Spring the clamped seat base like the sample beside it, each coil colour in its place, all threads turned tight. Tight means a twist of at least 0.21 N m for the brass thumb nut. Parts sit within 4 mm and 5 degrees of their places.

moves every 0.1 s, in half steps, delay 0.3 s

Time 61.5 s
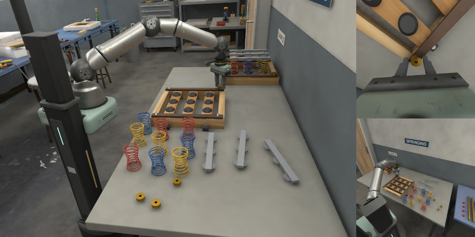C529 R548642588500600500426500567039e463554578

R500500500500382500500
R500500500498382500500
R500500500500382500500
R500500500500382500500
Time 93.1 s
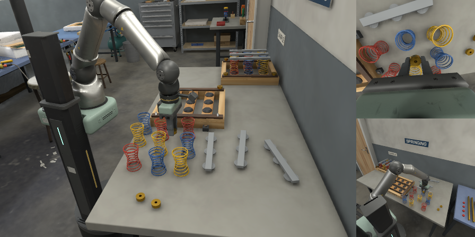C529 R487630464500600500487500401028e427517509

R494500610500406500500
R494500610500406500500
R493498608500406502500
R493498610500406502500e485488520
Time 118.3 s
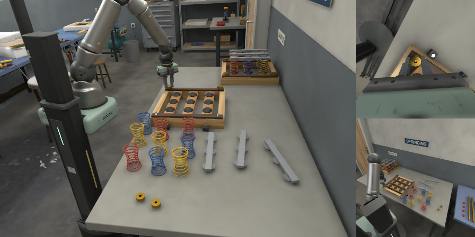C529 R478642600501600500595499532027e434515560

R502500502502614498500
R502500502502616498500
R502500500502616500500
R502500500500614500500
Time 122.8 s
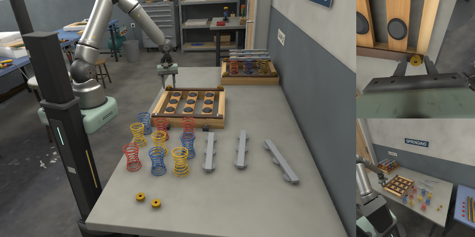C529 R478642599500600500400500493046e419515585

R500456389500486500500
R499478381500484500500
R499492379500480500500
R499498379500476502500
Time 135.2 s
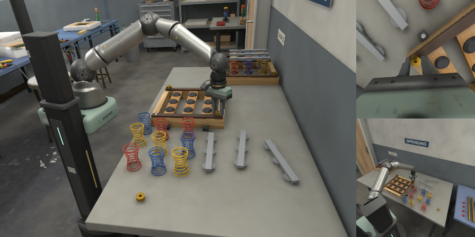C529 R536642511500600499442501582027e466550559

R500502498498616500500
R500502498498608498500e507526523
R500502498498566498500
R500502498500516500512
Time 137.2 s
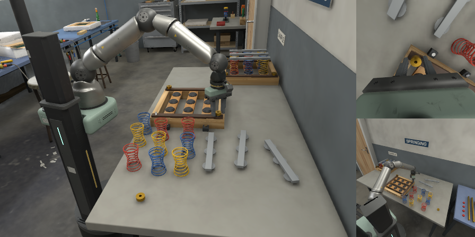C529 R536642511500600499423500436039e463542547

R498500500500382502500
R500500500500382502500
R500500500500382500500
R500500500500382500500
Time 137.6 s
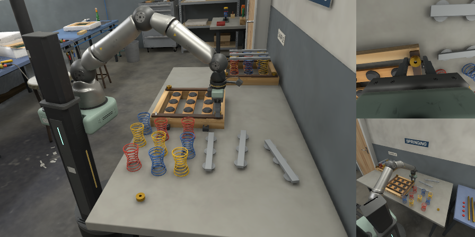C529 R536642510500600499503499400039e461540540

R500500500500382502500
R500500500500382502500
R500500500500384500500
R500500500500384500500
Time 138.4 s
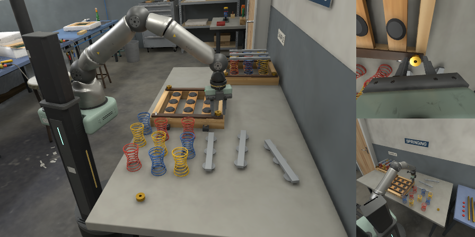C529 R536642511500600499597500525039e458538524

R500500500500432500500
R500500500500476500500
hold
hold
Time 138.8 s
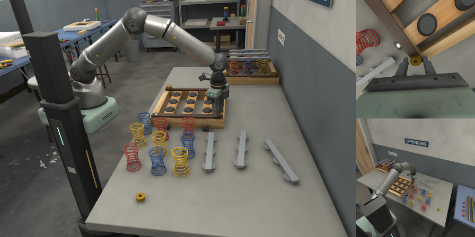C529 R536642510500600499555501584039e457539518

R500500500500502500481
R500500500500510500500
R500500500500550500500
R500500500500594500500
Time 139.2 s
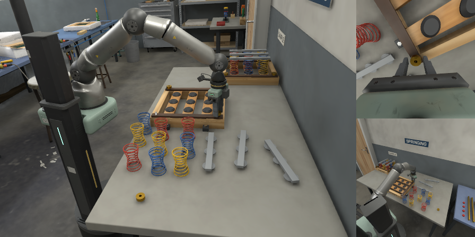C529 R536642511500600499554501584027e457539518

R500500500500614498500
R500500500500618498504
R500500500500618498500
R500500500500618498500
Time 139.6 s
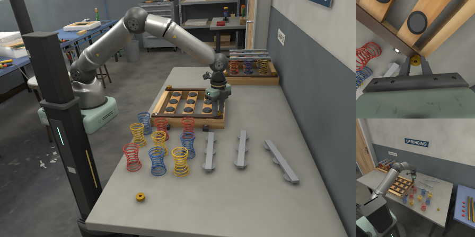C529 R536642511500600499592500540027e458539523

R500500500500618500500
R502500500500618500500
R502500500500618498500
R502500500500618498500
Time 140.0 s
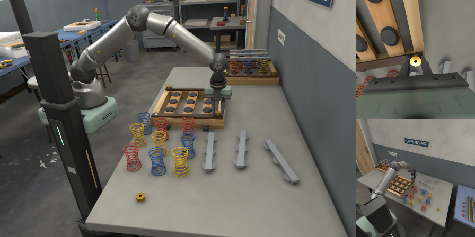C529 R535642511500600500588500453027e459538531

R502500500500618500500e510508542
R502500498500618500500
R502500498498618498500
R502500498498618498500
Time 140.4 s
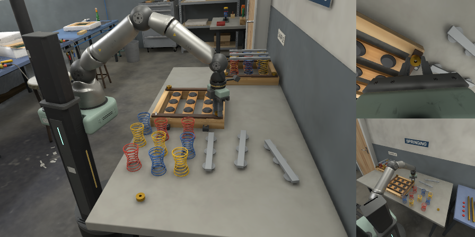C529 R535642511500600500519500402027e461539539

R502500498500618498500
R502500498500618500500
R502500498500618500500
R503500496498618498500
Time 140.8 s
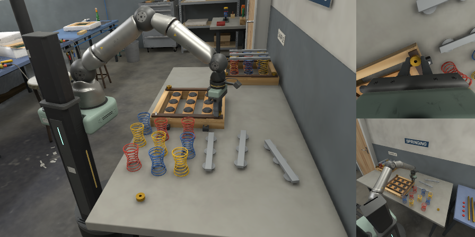C529 R535642511500600500435500424027e463542546

R503500496498620498500
R501502496498618500500
R501502496500618500500
R501502496500618498500
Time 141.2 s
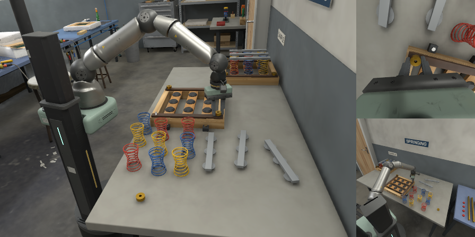C529 R536642511500600500400500504027e465545553

R500502498498618498500
R500502498498618500500
R500502498498618500500
R498502498500618500500e508528527
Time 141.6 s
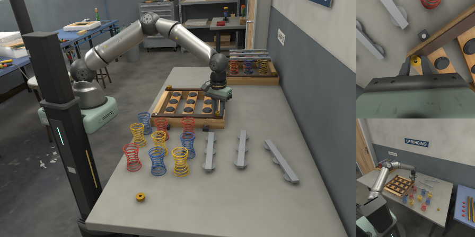C529 R536642511500600500441500580027e467549559

R498502498500618500500
R498502498498610500500
R500502498498568500500
R500500500500516500512
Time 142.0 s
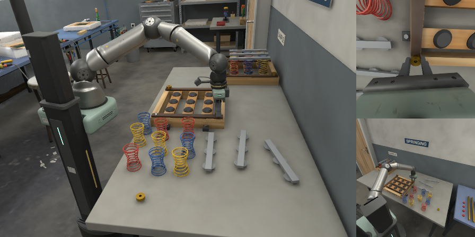C529 R536642511500600500526500597027e468555564

R500500500500454500500
R500502500498406502500
R498500500498386502500
R500500498500382500500e495480479
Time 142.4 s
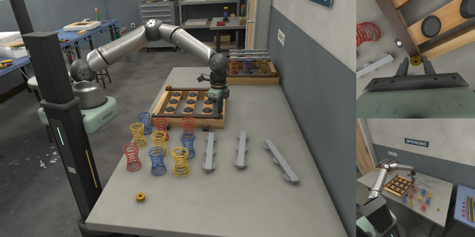C529 R536642511501600500540500592039e468556565

R500500500500382500500
R500500500500382502500
R498498500500382502500
R500500500500382500500
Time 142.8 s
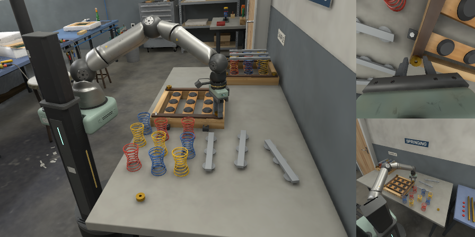C529 R536642510501600499455501589039e467551561

R500500502500382502500
R500500500500382502500
R500500500500382500500
R500500498500382500500
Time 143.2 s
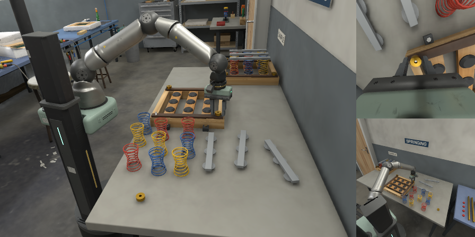C529 R536642511500600499402500520039e465546554

R500500500500382502500
R500500500500382502500
R500498500500382502500
R500498500500382500500
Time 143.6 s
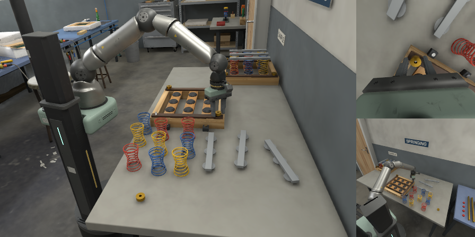C529 R536642510500600499423500436039e463542547

R500500500500382500500
R500500500500382502500
R500500500500382502500
R500500500500384502500
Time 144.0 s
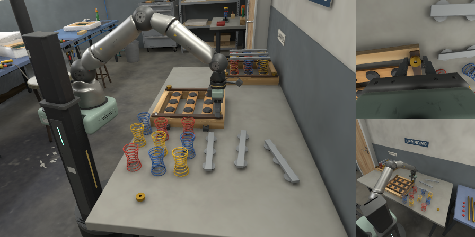C529 R536642511501600499503499400039e461540540

R500500500500382500500
R500502500500382500500
R500500500500382500500
R500500500500382502500
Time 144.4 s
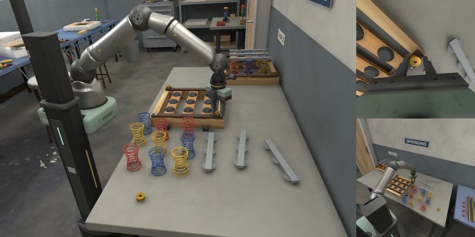C529 R536642511500600499580499440039e460539532

R500500500500382502500
R500500500500382500500
R500500500500382500500e494502473
R500500500500392500500
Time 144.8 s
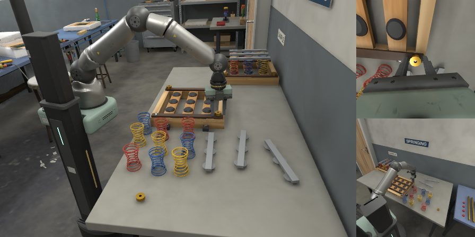C529 R536642511500600499597500525039e458539524

R500500502500432500500
hold
hold
hold
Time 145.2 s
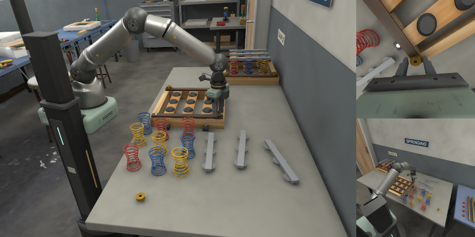C529 R536642510501600499555500583039e457539519

R500500498500500500481
R500500500500508500500
R500502500500550500500
R500502500500594500500
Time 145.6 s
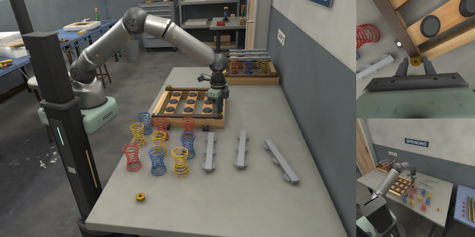C529 R536642511501600499554500584027e457539519

R500502500500614500500
R500502500500620500504
R500502500500620498500
R500502500500618498500
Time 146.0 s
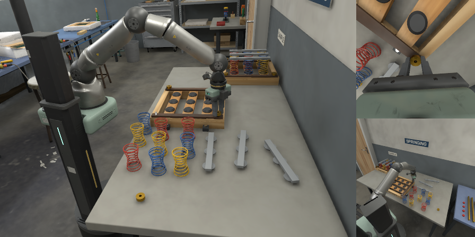C529 R536642511500600499591500540027e458539524

R500502500500618500500
R502502500500618500500
R502502500500618498500
R502502500500618498500
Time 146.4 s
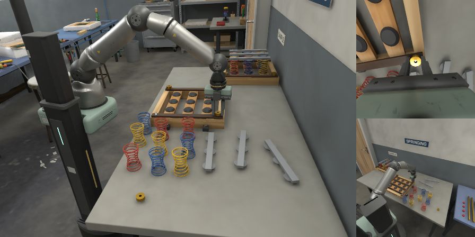C529 R535642511500600499588500453027e460538531

R502502500500618500500
R502502498500618500500
R502502498498618498500
R502502498498618498500
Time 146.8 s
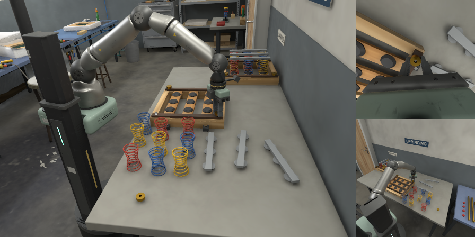C529 R535642511500600500519500402027e461540539

R502502498500620500500
R502502498500620500500
R502502498498618498500
R502502498498618498500
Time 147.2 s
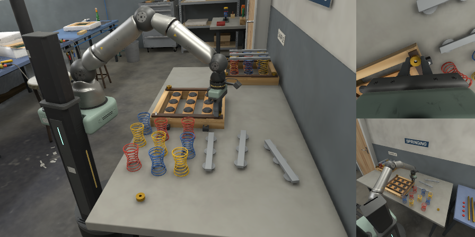C529 R535642511500600500435500424027e463542546

R500502498500618500500
R500502498500618500500
R500502498498618500500
R500502498498618500500
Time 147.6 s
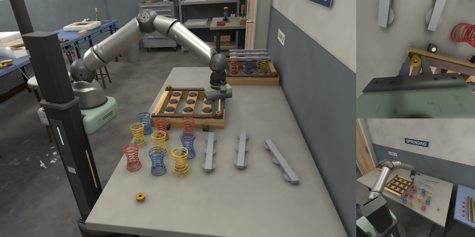C529 R536642511500600500400500504027e465545553

R500502498498618498500
R500502498500618498500e508526531
R500502498500618500500
R500502498498620500500
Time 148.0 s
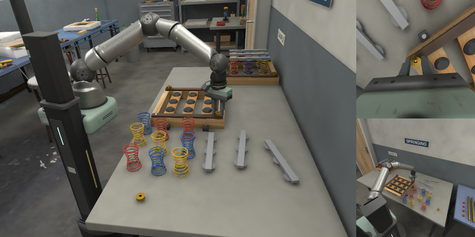C529 R536642511500600500440500580027e467550559

R500502498498620500500
R500502498498610500500
R500502498498568500500
R500502498500516500512
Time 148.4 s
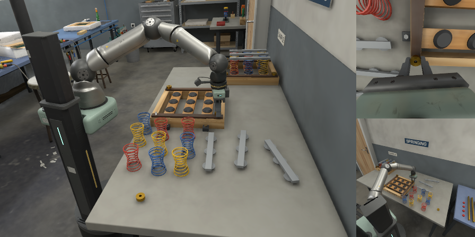C529 R536642511500600500526500597027e468555564

R500502500500454500500
R500500500498406500500
R500498500498386500500e494480485
R500500500500382502500
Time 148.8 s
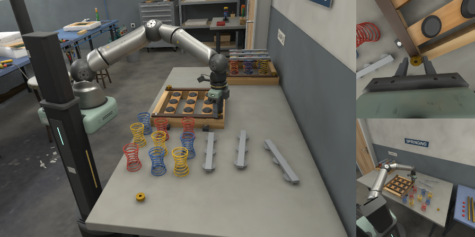C529 R536643510500600500540500592039e469556565

R500502500500382502500
R500498500500380500500
R498498500500380500500
R500500500500382502500
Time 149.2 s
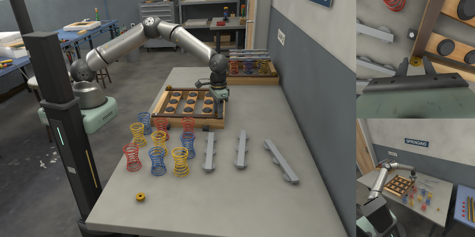C529 R536643511500600499455501589039e467552560

R500500500500382502500
R500500500500382500500
R500500500500382500500
R500500500500382502500
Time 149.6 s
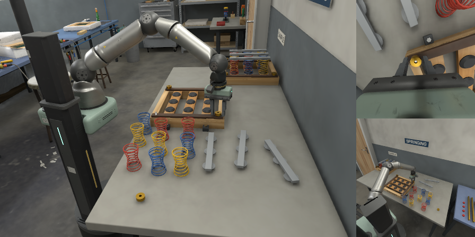C529 R536643510500600499402500520039e465546554

R500500500500382502500
R500500500500382502500e494488473
R500500500500382502500
R500500500500382500500
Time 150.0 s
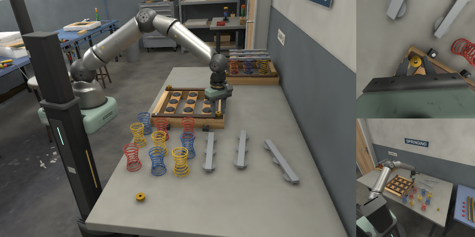C529 R536643511500600499431500428039e463543547

R500500500500382500500
R500500500500382502500
R500500500500382502500
R500500500500382500500
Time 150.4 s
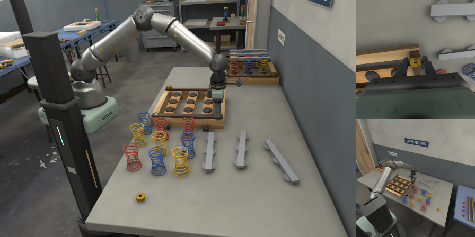C529 R536643511501600499503499400039e462540540

R500500500500382500500
R500500500500382502500
R500500500500382502500
R500500500500384500500
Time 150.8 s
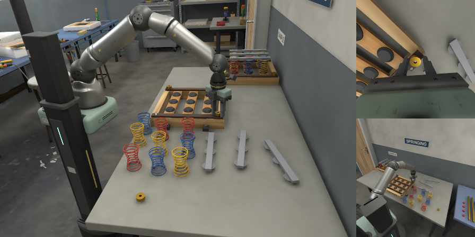C529 R536643511501600499580499440039e460539533

R500500500500384500500
R500500500500382502500
R500500500500382502500
R500500500500390500500
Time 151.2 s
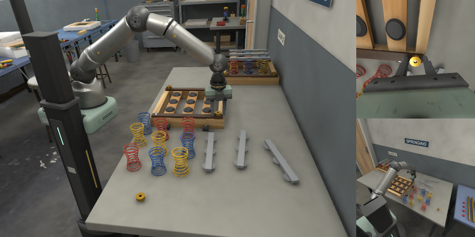C529 R536642511501600499597500524039e458539525

R500500500500432500500
R500500500500478500500
R500500500
hold
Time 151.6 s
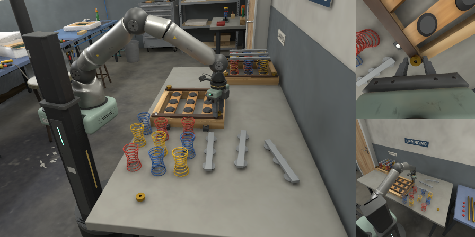C529 R536642511500600499555501583039e457540519

R500500500500500500481
hold
R500500500500508500500
R500500500500548500500
R500500500500590500500
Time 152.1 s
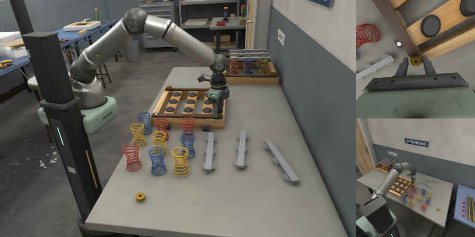C529 R536642511500600499554501584027e457539519

R500500500500608498500
R500500500500612498504
R500500500500612498500
R500500500500612500500
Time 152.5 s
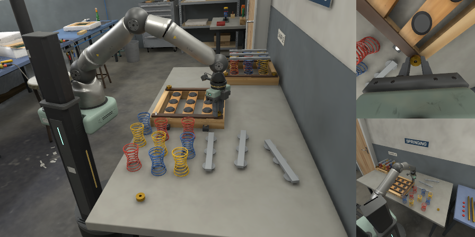C529 R536642511500600499586500552027e458539523

R500500500500612500500
R502500500500612498500
R502500500500612498500
R502500500500612500500
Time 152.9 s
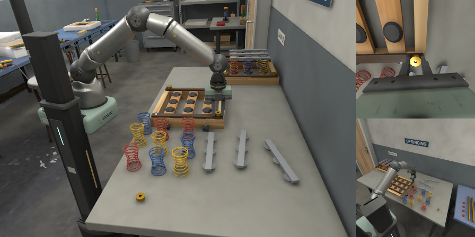C529 R536642511500600499595500470027e460539530

R502500500500612500500
R502500498498612498500e510510542
R502500498498612498500
R502500498498610500500
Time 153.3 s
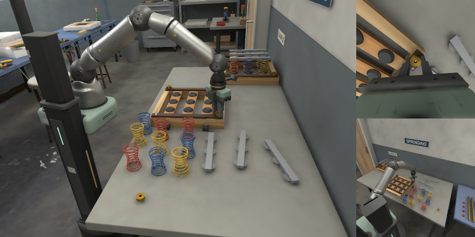C529 R535643511500600500540500408027e461540537

R502500498500612500500
R502502498500612498500
R502502498498612498500
R502502498498612500500
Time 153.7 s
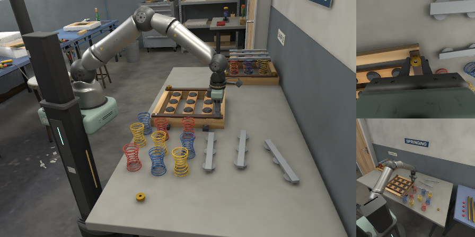C529 R535643511500600500458500409027e463542545

R502502498500612500500
R501502496500612498500
R501502496498612498500
R501502496498612500500
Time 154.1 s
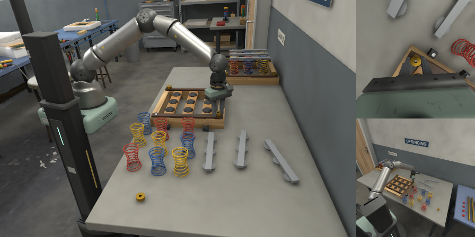C529 R536643511500600500404500472027e465545552

R500502498500612500500
R500502498498612500500
R500502498498612500500
R500502498500604500500
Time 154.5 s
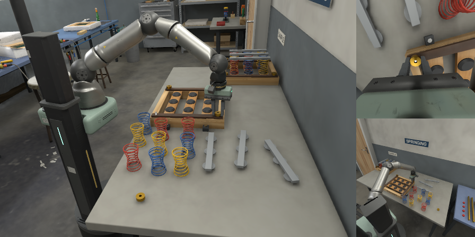C529 R536643511500600500416500554027e466549558

R500502498500566500500
R500500498498516500512
R500500498498460500500
R500502498500418500500e496488487
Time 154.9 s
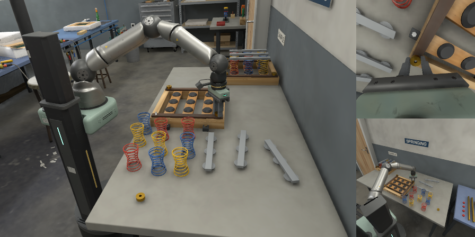C529 R536643511500600500478500598027e468553562

R498502500500400500500
R500500502500404500500
R500498500500440500500
R500500500500478502500
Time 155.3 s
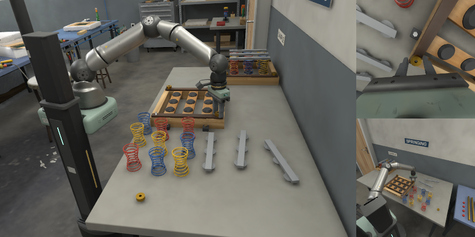C529 R536643510500600499444501583039e467550559

R500500500
hold
hold
hold
